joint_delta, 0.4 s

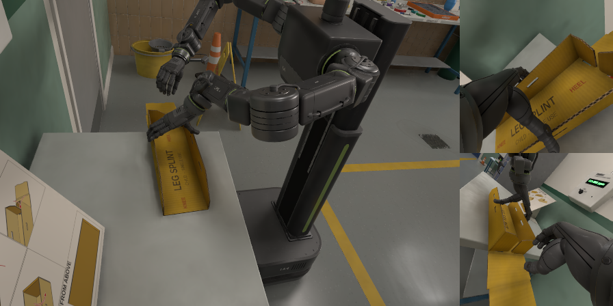R joints 106 60 -133 118 16 0 67, 485 -131 903, 23 35 -91, 50 76 41, 37, tips 12 15 105, 17 64 105, 3 65 105, -11 65 102, -23 66 92. L joints 93 32 -111 116 45 -72 97, 498 70 866, -1 0 -100, -100 -2 1, 81, tips 13 31 89, 18 -109 90, 4 -111 91, -11 -111 87, -26 -105 70. Torso joints 678. Base. Camera 607 810 1460, -29 -71 -65, -96 25 15

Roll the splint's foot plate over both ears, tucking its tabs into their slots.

R344553564252442892409521t500489500i500511500m500511500r500511500l501511499 L500499495501491502508500t500499502i500502501m500500500r500500500l500500500 B500500500
